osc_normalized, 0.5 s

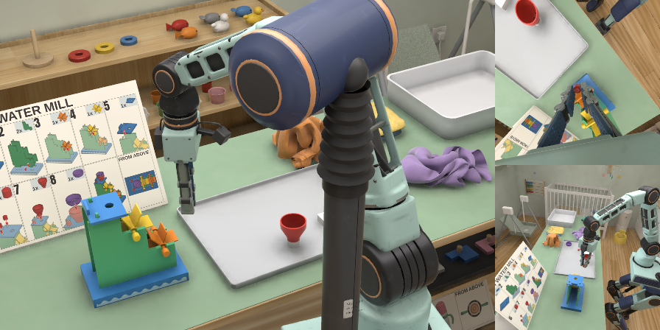R 434 245 178, 1 0 -100, -94 34 -1, 16. Base. Camera -823 464 1070, 81 -22 -54, -29 -96 -3

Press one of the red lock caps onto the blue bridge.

[-0.054, 0.638, 0.387, 0.013, 0.004, -0.524, 1.00, 0.000, 0.000, 0.000]
